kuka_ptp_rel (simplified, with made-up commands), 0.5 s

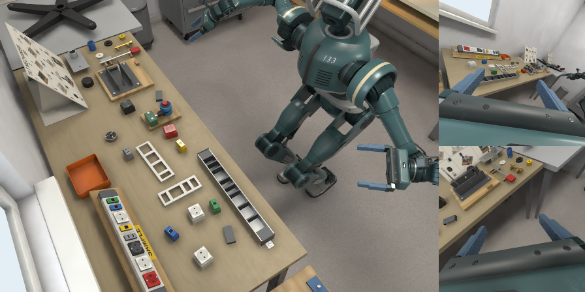R joints 103 126 -95 127 -124 59 42, 314 -600 896, 63 -44 -64, -58 -82 0, 110. L joints -7 48 61 109 -58 83 -30, 352 438 1037, 71 -70 -7, -69 -71 15, 110. Torso joints 249. Base. Camera 1013 717 1893, -33 -52 -78, -83 55 -2

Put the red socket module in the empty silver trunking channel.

R: PTP_REL {A1 0.00, A2 -0.01, A3 -0.05, A4 -0.07, A5 0.01, A6 -0.06, A7 -0.03}
L: PTP_REL {A1 0.00, A2 0.02, A3 -0.02, A4 0.06, A5 -0.02, A6 -0.04, A7 0.04}
SET_base({forward 66.9, left 88.1, turn_left 9.09})
